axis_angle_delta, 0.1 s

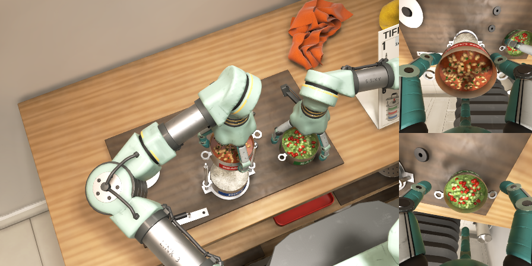R 447 -109 96, -1 0 -100, -26 -97 0, 129, tips 0 -73 147, 63 36 147, -63 36 146. L 441 102 237, 0 0 -100, 50 -87 0, 94, tips 0 56 147, 47 -27 147, -48 -28 147. Base. Camera 61 313 1205, 41 -15 -90, -39 -92 -3

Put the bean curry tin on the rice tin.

right position: 0.0 0.0 0.0; gripper: 13.0; thumb: 0.0 -0.1 0.0; index: 0.0 0.0 0.0; middle: 0.0 0.0 0.0
left position: -0.1 0.0 -1.7; gripper: 7.9; thumb: 0.0 -0.9 0.0; index: -1.3 0.7 -0.1; middle: 1.3 0.7 -0.1
base: 0.0 0.0 0.0
